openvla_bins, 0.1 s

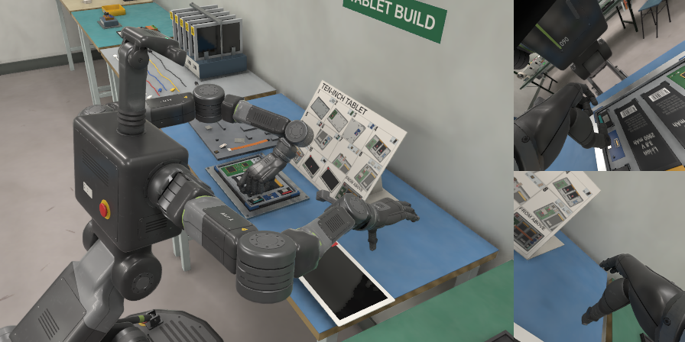R 326 146 1196, 36 65 66, 72 -65 24, 96, tips 15 -12 123, 21 106 124, 4 106 125, -13 107 122, -28 104 102. L -4 67 1427, -14 84 53, 87 -15 47, 25, tips 17 -19 106, 17 -74 107, 6 -44 74, -10 -40 66, -22 -38 59. Base. Camera 878, 1 -84 -55

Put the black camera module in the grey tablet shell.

128 128 128 128 128 128 255 128 128 128 128 128 128 128 128 128 128 128 128 128 128 128 131 128 127 130 131 124 100 128 132 134 128 124 134 128 128 128 128 128 128 128 128 128 128 128 128
